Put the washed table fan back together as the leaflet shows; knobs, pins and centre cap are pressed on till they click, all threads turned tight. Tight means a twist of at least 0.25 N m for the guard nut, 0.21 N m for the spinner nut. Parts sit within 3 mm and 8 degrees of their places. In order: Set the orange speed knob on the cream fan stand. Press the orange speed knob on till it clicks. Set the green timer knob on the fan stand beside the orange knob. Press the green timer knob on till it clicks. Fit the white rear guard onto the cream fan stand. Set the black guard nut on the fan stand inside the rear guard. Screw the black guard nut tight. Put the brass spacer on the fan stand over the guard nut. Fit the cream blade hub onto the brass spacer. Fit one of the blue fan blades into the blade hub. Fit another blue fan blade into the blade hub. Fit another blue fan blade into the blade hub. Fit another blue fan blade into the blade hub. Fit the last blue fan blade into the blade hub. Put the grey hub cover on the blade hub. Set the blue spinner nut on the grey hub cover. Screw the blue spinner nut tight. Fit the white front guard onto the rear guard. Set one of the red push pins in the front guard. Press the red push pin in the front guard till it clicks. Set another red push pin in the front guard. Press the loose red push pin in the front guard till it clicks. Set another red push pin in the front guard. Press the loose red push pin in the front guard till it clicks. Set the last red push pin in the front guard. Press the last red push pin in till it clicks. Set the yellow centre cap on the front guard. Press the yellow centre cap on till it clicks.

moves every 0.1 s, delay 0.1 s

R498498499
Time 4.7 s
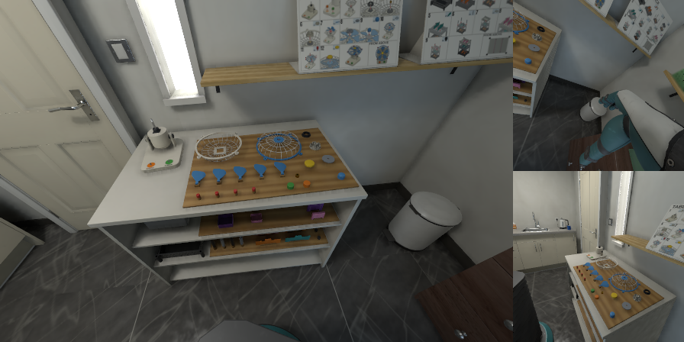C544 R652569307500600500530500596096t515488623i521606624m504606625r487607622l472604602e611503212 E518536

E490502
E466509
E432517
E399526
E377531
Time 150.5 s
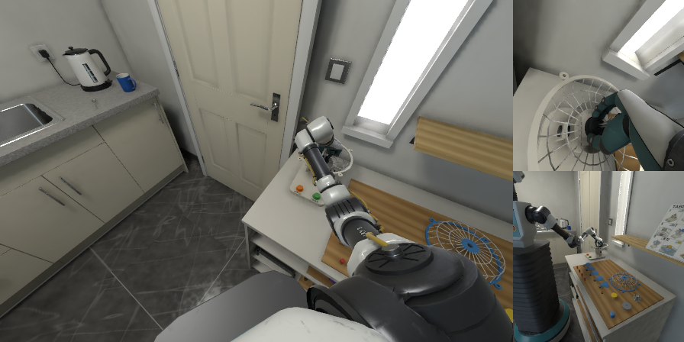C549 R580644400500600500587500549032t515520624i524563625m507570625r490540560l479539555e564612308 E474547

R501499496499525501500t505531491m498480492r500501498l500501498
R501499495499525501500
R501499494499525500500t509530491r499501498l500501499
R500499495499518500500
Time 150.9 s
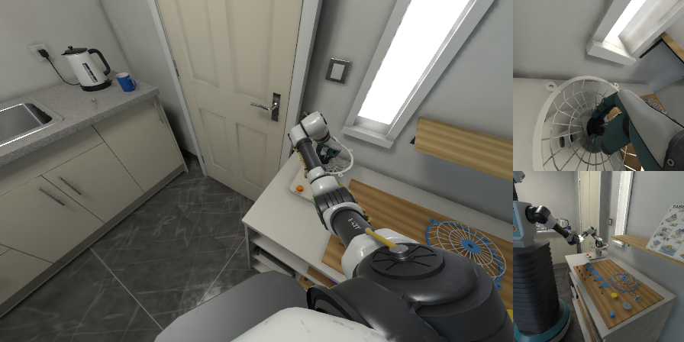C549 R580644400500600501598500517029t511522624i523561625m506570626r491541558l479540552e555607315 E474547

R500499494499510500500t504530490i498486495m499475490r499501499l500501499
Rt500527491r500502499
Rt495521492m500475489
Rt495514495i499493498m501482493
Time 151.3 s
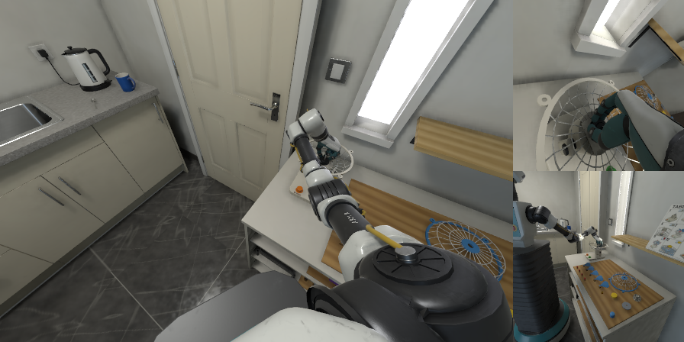C549 R580644400500600501600500505002t524542619i522552622m504564625r490542556l478542551e553605317 E474547

Rt495515494i499491497m501482493
Rt495516493i499491497
Rt495516493i498488496m500481493
R497501498t495517492
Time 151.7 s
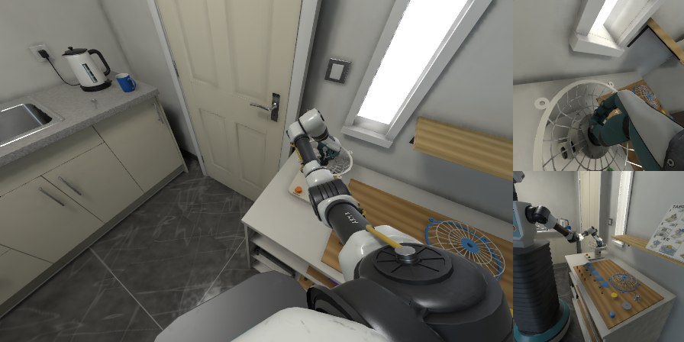C549 R581644400500600500600500505000t524543620i523552623m506562625r490543555l478542551e553605317 E474547

Rt495518492i497487495m499481492
Rt495519491i497486494m499481491
hold
Rt497517492i497483493m499484493
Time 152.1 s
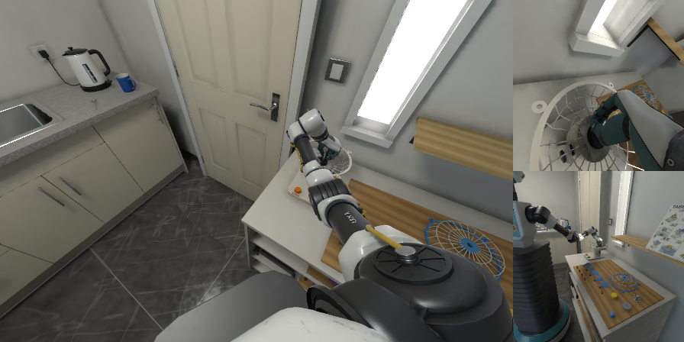C549 R581644400500600500600500505000t522545620i523553625m508555624r490543556l478542551e553605317 E474547

Rt497514493i497486494m496488494
Rt496499500i500500499m498500499r500500503l500500502
R496498499t495480504i501517501m499518502r500497505l501497505
Rt495472505i502520501m500523502r500498509l501498507
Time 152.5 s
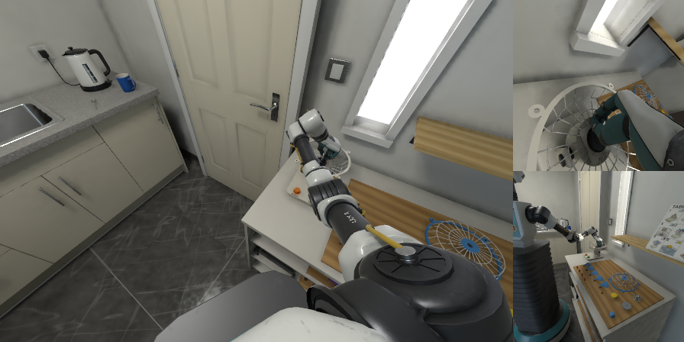C549 R580644400500600500600500505000t520544620i523555625m506554623r490543557l478541552e552605317 E474547

Rt494470504i501520500m499523502
Rt493473501i500511499m499512500r500500504l500500504
Rt494481499m500504500r500500502
Rt495488499
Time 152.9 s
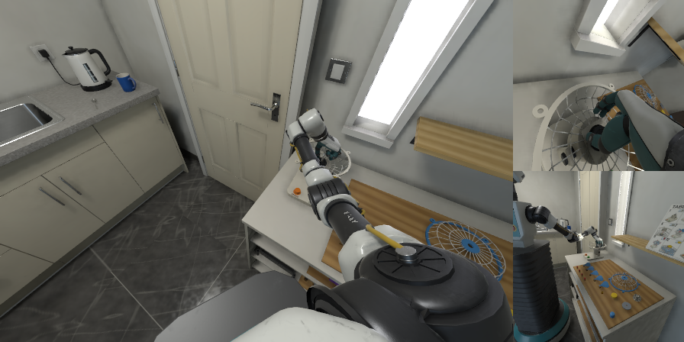C549 R580644400500600500600500505049t515513624i524576625m506578625r490541565l479539559e553605317 E474547

Rt500502501
Rt502508501
R500492498t502509501
R500483498t501506500
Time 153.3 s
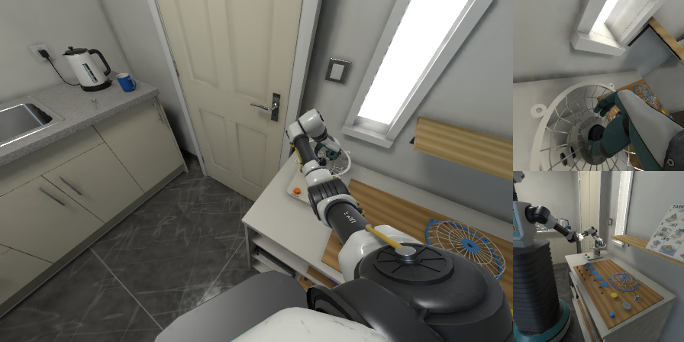C549 R580644400500600500600500505050t514512624i524577625m506578625r490541566l478539560e553605318 E474547

R500471498
R500462498
R500460498
R499464499
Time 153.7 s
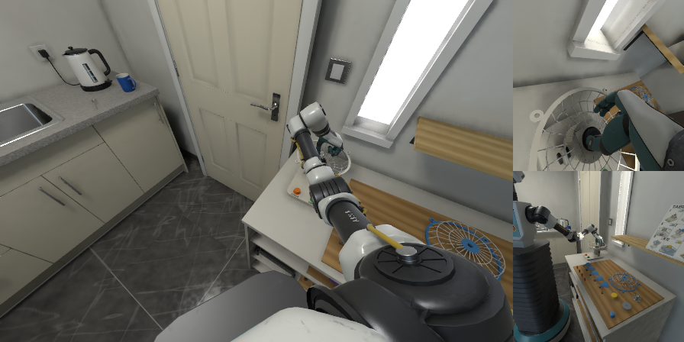C549 R580634399500600500600500505046t515516624i524577625m506578625r490541566l478539560e554602319 E474547

R499474499
R499486499
hold
R500497498
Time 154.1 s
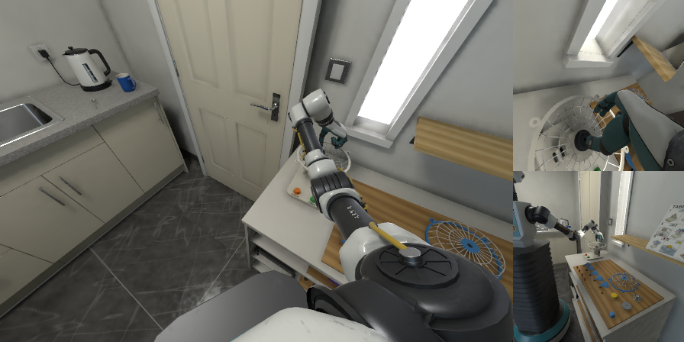C549 R580626400500600500600500505046t515516624i524577625m506578625r490541566l478539560e554600321 E474547

hold
hold
R498500497500492500500
R497501496500485500500
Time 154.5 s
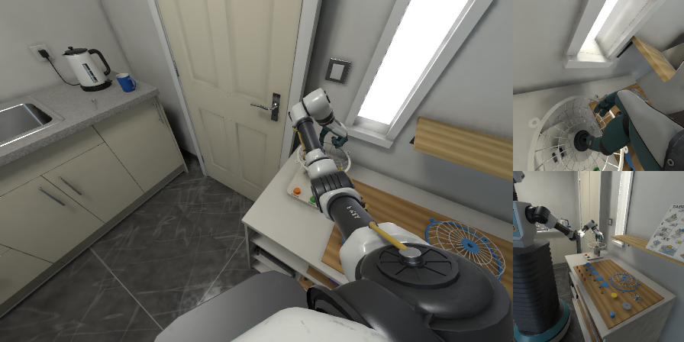C549 R580626400500600500600500505046t515516624i524577625m506578625r490541566l478539560e554600320 E474547

R496503494500480500500
R496502494500479500500
R496503494500478500500
R496502495500479500500
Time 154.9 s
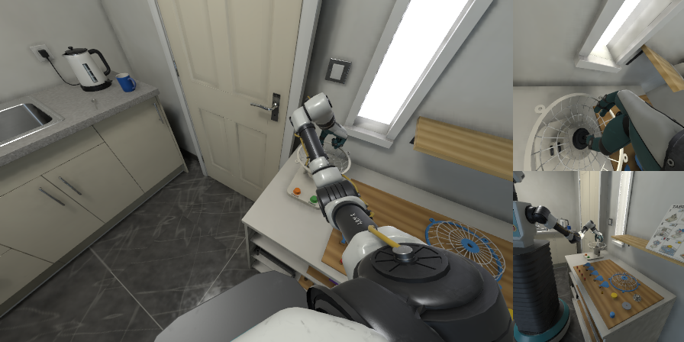C549 R579627398500600500595500530046t515516624i524577625m506578625r490541566l478539560e561607314 E474547

R497503494500479500500
R497502494500479500500
R497503494500479500500
R496502495500479501500
